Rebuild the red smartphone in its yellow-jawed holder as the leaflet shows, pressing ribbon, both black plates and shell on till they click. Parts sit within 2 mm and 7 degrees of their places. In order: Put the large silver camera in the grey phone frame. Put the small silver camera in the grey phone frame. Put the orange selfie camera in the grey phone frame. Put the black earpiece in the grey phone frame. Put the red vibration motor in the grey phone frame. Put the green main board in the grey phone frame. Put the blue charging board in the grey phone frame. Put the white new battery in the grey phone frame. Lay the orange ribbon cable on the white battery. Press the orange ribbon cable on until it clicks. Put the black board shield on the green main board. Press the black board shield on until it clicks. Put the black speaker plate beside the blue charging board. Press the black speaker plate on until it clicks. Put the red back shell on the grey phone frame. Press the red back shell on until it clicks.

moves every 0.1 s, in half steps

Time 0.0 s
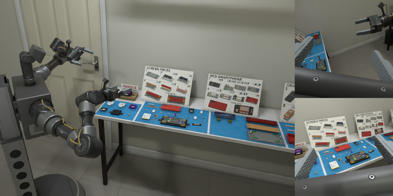C528 R471659578564507576576480438110e438683473 L406635637584507446448542426110e345657729

hold
R500496500 L500496500
R500490500e500490500 L500490500e500490500
R500480500e500480500 L498480499e500480500
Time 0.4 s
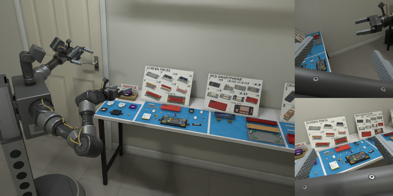C528 R471658578564507576576480438110e439683473 L407634637584507446448542426110e345657729

R500470500e498470499 L498470499e500470500
R498460499e502462501 L498462499e500462500
R498452499e502454504 L500452500e500454500
R499446502e504450505 L500446500e501450498
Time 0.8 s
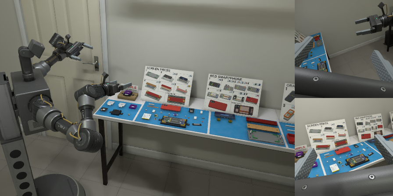C528 R471649578564507576576480438110e439675474 L406626637584507446448542426110e345649729

R499448502e504450505 L500448500e501450498
R500450500e501452503 L500450500e500452500
R500456500e498456499 L500456500e499456502
R500456500e498456499 L500456500e499456502
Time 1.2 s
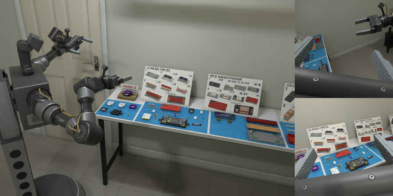C528 R471639578564507576576480438110e439666474 L406616637584507446448542426110e345639728

R500456500e500456500 L500456500e500456500
R498456499e500456500 L499458502e500458500
R500456500e500456500 L499456502e500456500
R500452500e500454500 L500454500e500454500
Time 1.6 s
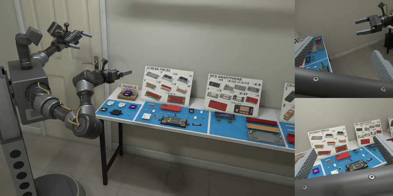C528 R471630578564507576576480438110e439657474 L406607637584507446448542426110e345630728

R500454500e500454500 L500454500e500454500
R498456499e500454500 L498454499e500454500
R500454500e500454500 L498454499e500454500
R500456500e500456500 L500456500e500456500
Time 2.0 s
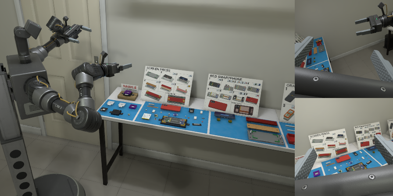C528 R471621578564507576576480438110e439647474 L406597637584507446448542426110e345621728

R499456502e500456500 L500458500e500458500
R499456502e500456500 L500456500e500458500
R500458500e500458500 L500458500e500458500
R498460499e500460500 L500458500e500458500
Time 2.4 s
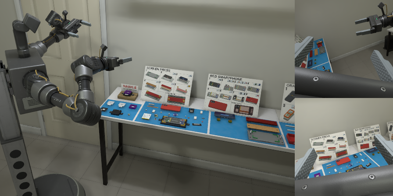C528 R471612578564507576576480438110e439639474 L407589637584507446448542426110e345612728

R498460499e498460499 L500460500e500460500
R500458500e500460500 L500460500e500460500
R500458500e500460500 L499460502e500460500
R500458500e500458500 L499458502e500458500
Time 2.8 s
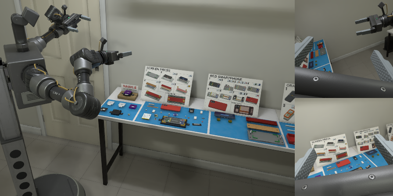C528 R471604578564507576576480438110e439630474 L407581637584507446448542426110e345604728

R500462500e498458496 L500460500e500458500
R500468500e494462494 L498468499e501464503
R500478500e496472495 L498478499e501474503
R500488500e498486496 L500488500
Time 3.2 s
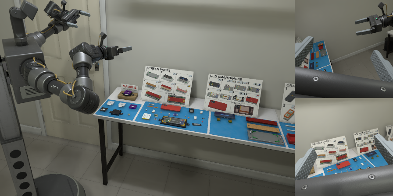C528 R471598578564507576576480438110e439623473 L406575637584507446448542426110e345597729

hold
hold
hold
hold
hold
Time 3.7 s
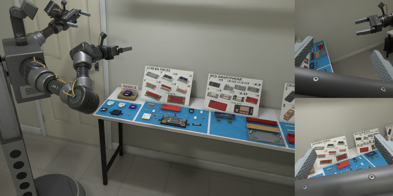C528 R471598578564507576576480438110e438623473 L407575637584507446448542426110e345597729

B501500498
B504500493
B507500486
B510500480
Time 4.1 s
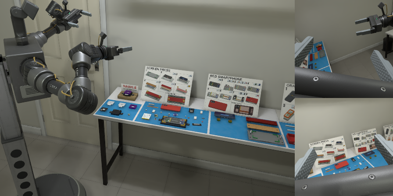C528 R472598575566507575574480436110e438623471 L409575635582507444446542427110e349596729

R503500499 B514500473
R501500498 B517499467
R501500498 B520499460
B523499456
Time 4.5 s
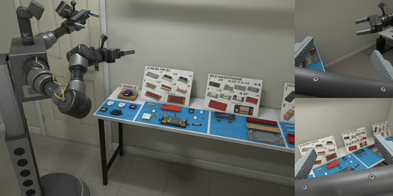C528 R477598562574507567567480428110e432622463 L422575629576507435439542433110e370597729

B526499451
L503500499 B528499445
L504500498 B531498440
R502500497 B534498435
